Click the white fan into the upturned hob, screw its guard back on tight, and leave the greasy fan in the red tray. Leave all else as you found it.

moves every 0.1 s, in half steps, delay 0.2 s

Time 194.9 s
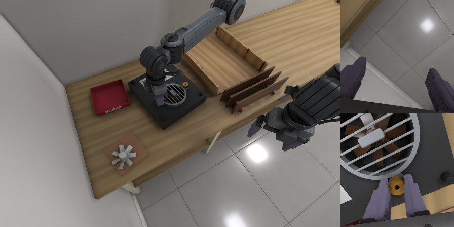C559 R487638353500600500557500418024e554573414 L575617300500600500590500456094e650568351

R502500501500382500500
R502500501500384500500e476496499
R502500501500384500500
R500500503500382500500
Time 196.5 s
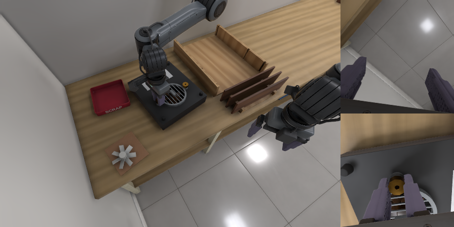C559 R487637353500600500437500578024e537569414 L575617300500600500590500456094e650568351

R500500500500500500500
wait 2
R500500500500550500500e528510496
R500500500500600500500
R503502500500616500500
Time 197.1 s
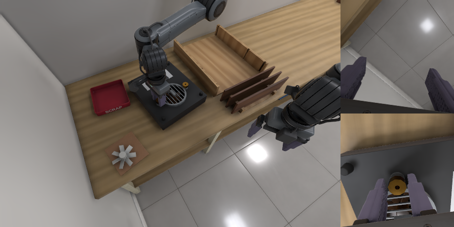C559 R487637353500600500449500586034e539570413 L575617300500600500590500456094e650568351

R500498500500618500500
R499498502500618500500
R502500501502618501500
R500500500502616501500
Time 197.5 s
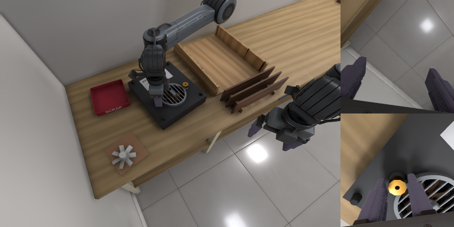C559 R487637353501600500536500593034e548572413 L575617300500600500590500456094e650568351

R498500499499616502500
R500500500499618502500
R500500500500618500500
R500500500500616500500
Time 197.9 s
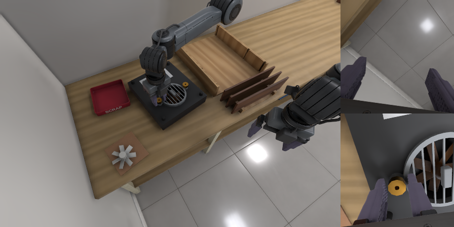C559 R487637353500600500591500541034e553573414 L575617300500600500590500456094e650568351

R500500500502616501500
R500500500502618501500
R500500500500618500500
R500500500500616500500
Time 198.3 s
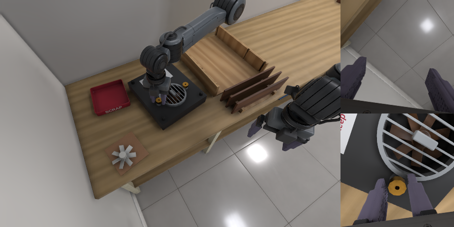C559 R487637353500600500589500454034e554573414 L575617300500600500590500456094e650568351

R500500500500616500500
R498500499500618500500
R498500499500618500500
R500500500500616500500
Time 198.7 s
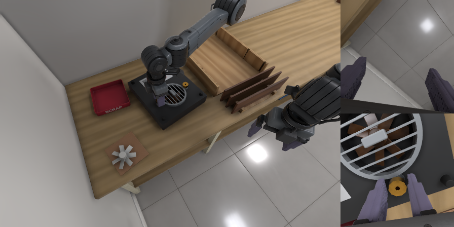C559 R487637353500600500520500402034e555573411 L575617300500600500590500456094e650568351

R500500500500616500500
R500500500500618500500e491490463
R500500500500618500500
R500500500500618500500
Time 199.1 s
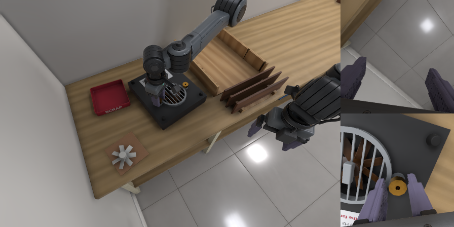C559 R487637353500600499428500431034e553572405 L575617300500600500590500456094e650568351

R502500501501616498500e494490465
R500500500503616500500e495494481
R499500502503618500500e496498495
R500500500500618500500e500500503
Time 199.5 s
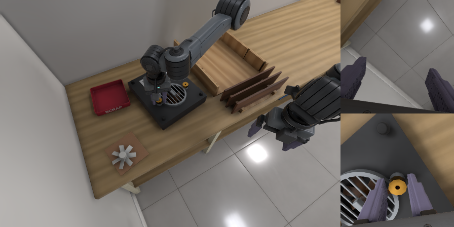C559 R487637353500600500401500514034e553570397 L575617300500600500590500456094e650568351

R500500500500608500466e502500501
R500500500500568500500
R500500500
hold
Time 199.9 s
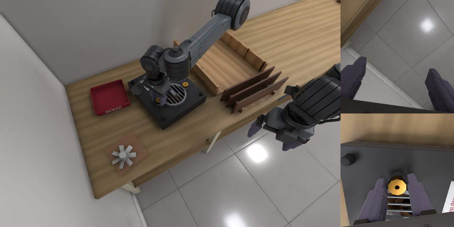C559 R487637353500600500434500575034e553569397 L575617300500600500590500456094e650568351

R500500500500500500500
hold
R500500500500492500500
R500500500500450500500
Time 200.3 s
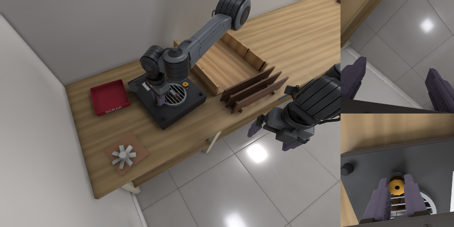C559 R487637353500600500437500578024e553569396 L575617300500600500590500456094e650568351

R500500500500406500500
R500500500500386500500
R500500500500380500500
R500500500500380500500
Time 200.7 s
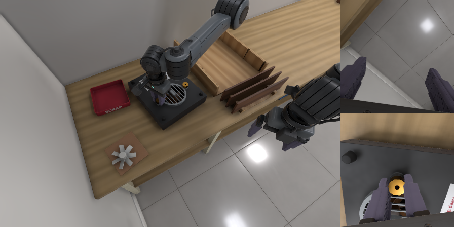C559 R487637353500600500409500540024e553571403 L575617300500600500590500456094e650568351

R500500500500382500500
R500498500500382500500
R500498500500380500500
R500498500500380500500
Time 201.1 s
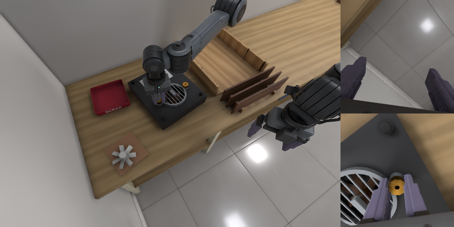C559 R487637353500600500411500454024e554572409 L575617300500600500590500456094e650568351

R500498500500382500500
R502498501500382500500
R502498501500382500500
R502498501500380500500
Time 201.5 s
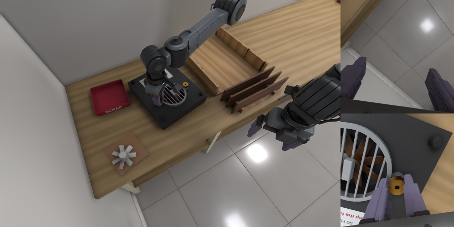C559 R487637353500600500481500402024e555573413 L575617300500600500590500456094e650568351

R502498501500380500500
R502498501500382500500
R502496501500382500500
R502496501500382500500
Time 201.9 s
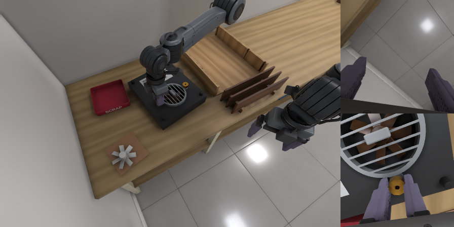C559 R487637353500600500565500424024e553573414 L575617300500600500590500456094e650568351

R502496501500382500500
R502496501500382500500
R502496501500380500500e468494493
R502496501500380500500
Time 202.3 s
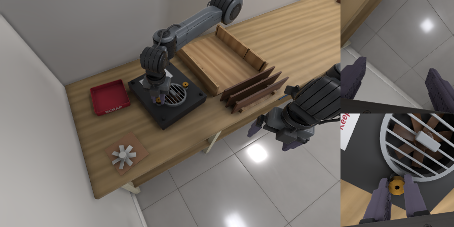C559 R487637353500600500600500503024e550572414 L575617300500600500590500456094e650568351

R500496500500382500500
R500496500500382500500
R500496500500382500500e471492498
R499496502500382500500e492498497
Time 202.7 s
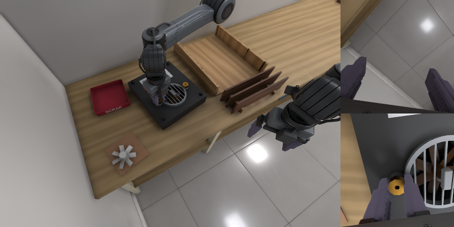C559 R487637353500600500550500587024e541570413 L575617300500600500590500456094e650568351

R500494500500380500500e498500496
R500494500500382500500e501500496
R500494500500390500500e506500495
R500496500500432500500
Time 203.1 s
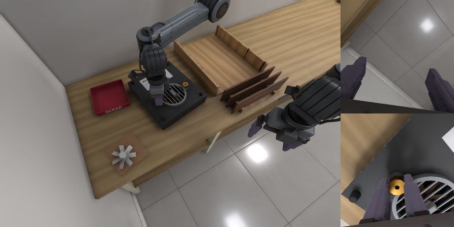C559 R487637353500600500474500596024e539570413 L575617300500600500590500456094e650568351

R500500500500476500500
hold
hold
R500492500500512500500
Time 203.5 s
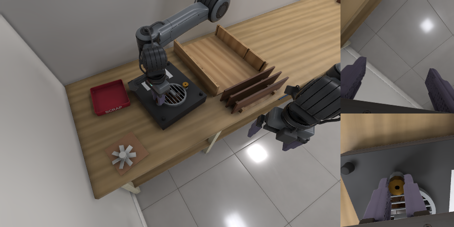C559 R487636353500600500437500577024e539570413 L575617300500600500590500456094e650568351

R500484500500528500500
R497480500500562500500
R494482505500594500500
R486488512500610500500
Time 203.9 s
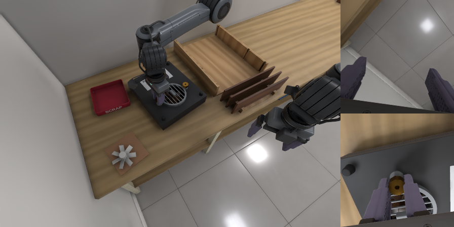C559 R487634353500600500458500591024e544571410 L575617300500600500590500456094e650568351

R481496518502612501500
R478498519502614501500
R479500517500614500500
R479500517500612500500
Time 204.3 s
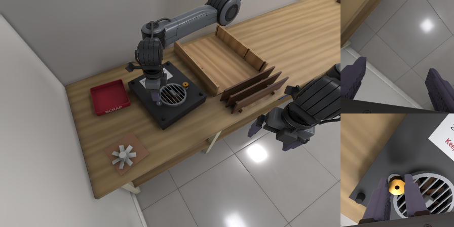C559 R483632357500600500541500591024e549572411 L575617300500600500590500456094e650568351

R478500519500614500500
R477500517502614501500
R478502516502614501500
R482506514500614500500
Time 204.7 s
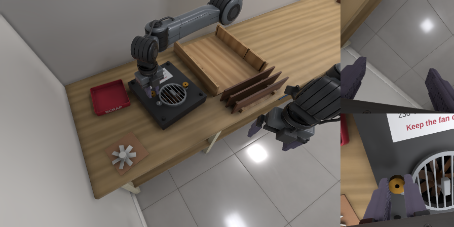C559 R479632361501600500596499528024e551572412 L575617300500600500590500456094e650568351

R489512512500612500500
R495520506502612501500
R499524502502610501500
R500522500500592500500
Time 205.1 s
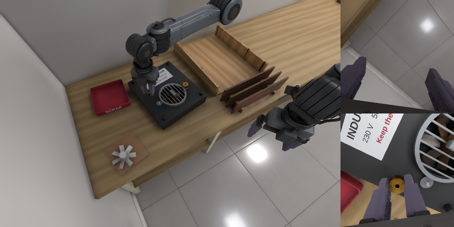C559 R476634363501600500589499454024e551573413 L575617300500600500590500456094e650568351

R500516500500566500500
R500510500500534500500
R500508500500510500512
R500510500
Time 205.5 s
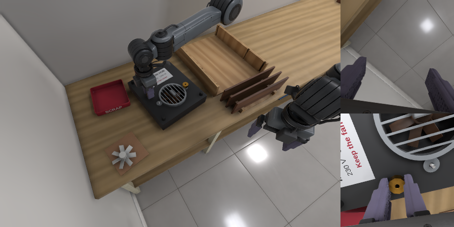C559 R476638363500600500545500411024e551572412 L575617300500600500590500456094e650568351

hold
hold
R500510500499498502500
hold
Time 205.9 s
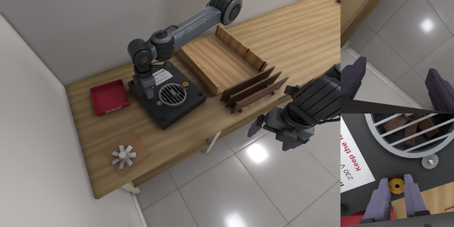C559 R476638363501600500544500410029e550572412 L575617300500600500590500456094e650568351

R500498500
hold
hold
hold
R500488500500520500500
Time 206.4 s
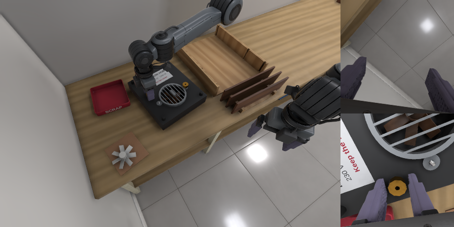C559 R476639363500600500545500411036e551572412 L575617300500600500590500456094e650568351

R500476500500544500500
R504466501500574500500
R514462505500598500500
R528470509500608500500
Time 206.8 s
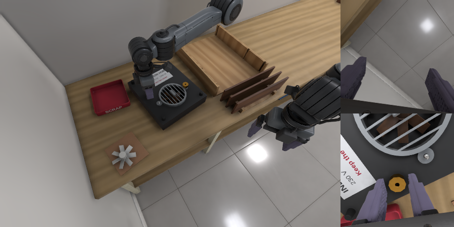C559 R477633363500600500504500400036e551572412 L575617300500600500590500456094e650568351

R543482513501612498500
R553492516501612498500
R555496517500614500500
R557498518500614500500e494500538
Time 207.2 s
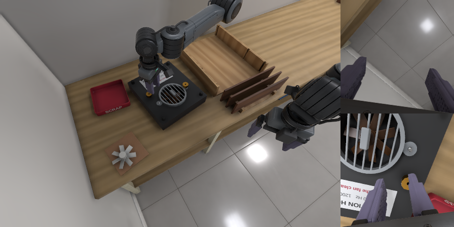C559 R485630366500600500435500424036e553573418 L575617300500600500590500456094e650568351

R557496518500612500500e486498542
R555496517501608498500e498498546
R555498517501604498500e510498546
R553498516500604500500e516498545
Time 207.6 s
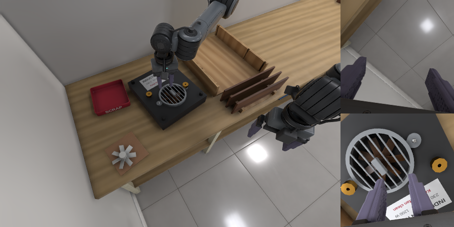C559 R497629369500600500400500498036e553573427 L575617300500600500590500456094e650568351

R552498514500604500500e518498542
R551498516500602500500e518496542
R551496516500602500500e510494540
R546498515498592499500e506494535
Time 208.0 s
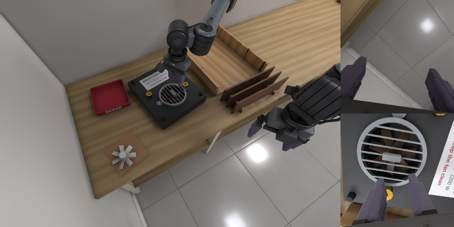C559 R509628373499600500428499569036e556573437 L575617300500600500590500456094e650568351

R534498511498570499500e512496527
R521498506501544498500e515498517
R509500502501520498500e508498506
hold
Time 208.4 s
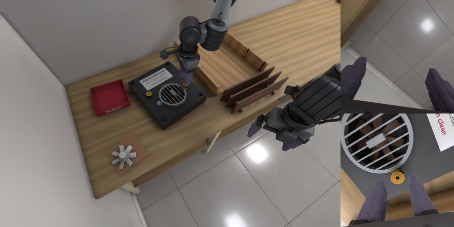C559 R517628375500600500475500597036e559572443 L575617300500600500590500456094e650568351

hold
hold
R500508500
R500516500
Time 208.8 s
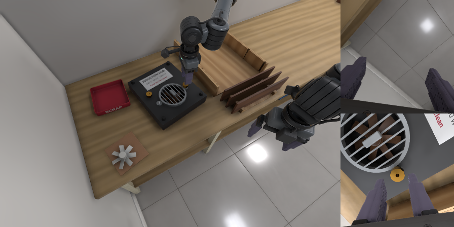C559 R517628375500600500476500597036e559572443 L575617300500600500590500456094e650568351

R500530500
R499540502
R500534500
R501522498
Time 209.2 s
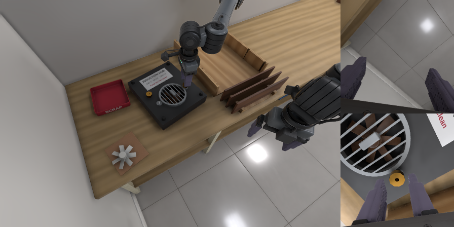C559 R517634376501600500476500597036e568573437 L575617300500600500590500456094e650568351

R499514502
R499508502
hold
hold
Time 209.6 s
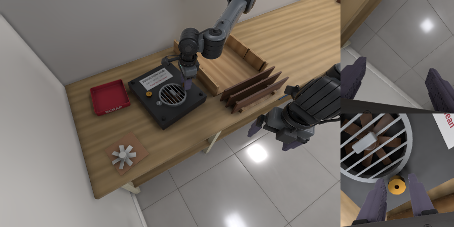C559 R517638376501600500476500597036e573573432 L575617300500600500590500456094e650568351

R500500500500500500464
hold
hold
hold
hold
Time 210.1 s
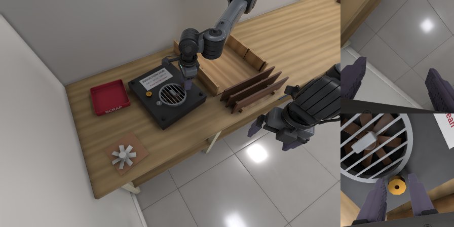C559 R517638376501600500476500597026e573573432 L575617300500600500590500456094e650568351

hold
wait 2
R500504500499496502500
R500508500499484502500
R500508500500444500500
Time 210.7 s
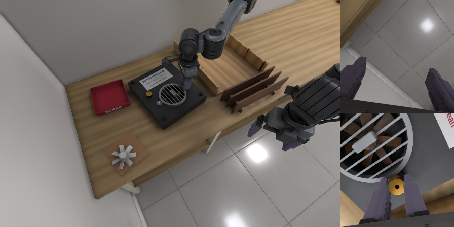C559 R517638375500600500475500597024e574573432 L575617300500600500590500456094e650568351

R500508500500404500500
R498506499500386500500
R500504500499382502500
R498502499499382502500
